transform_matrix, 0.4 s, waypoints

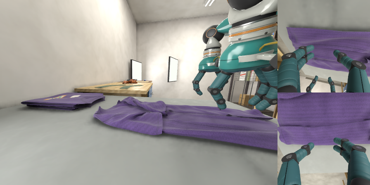R 394 -514 99, -3 -3 -100, 68 74 -4, 51, tips 0 -35 146, 12 34 147, -12 34 146. L 258 -376 101, 5 -31 -95, 72 67 -19, 52, tips 0 35 146, 12 -34 147, -12 -34 147. Base. Head -28 10. Camera 178 -44 168, 87 -46 -17, -47 -88 0
right matrix: -0.735 0.677 -0.027 0.394 0.678 0.735 -0.025 -0.514 0.002 -0.037 -0.999 0.099; gripper: 0.051; thumb: 0.000 -0.035 0.146; index: 0.012 0.034 0.147; middle: -0.012 0.034 0.146
left matrix: -0.697 0.716 0.049 0.258 0.670 0.673 -0.313 -0.376 -0.257 -0.185 -0.948 0.101; gripper: 0.052; thumb: 0.000 0.035 0.146; index: 0.012 -0.034 0.147; middle: -0.012 -0.034 0.147
base: 0.000 0.000 0.000
head: -0.489 0.176

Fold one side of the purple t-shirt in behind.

right matrix: -0.746 0.666 0.020 0.503 0.666 0.746 -0.002 -0.418 -0.016 0.012 -1.000 0.113; gripper: 0.052
left matrix: -0.715 0.696 0.074 0.369 0.666 0.709 -0.230 -0.262 -0.212 -0.115 -0.970 0.113
head: -0.487 0.176
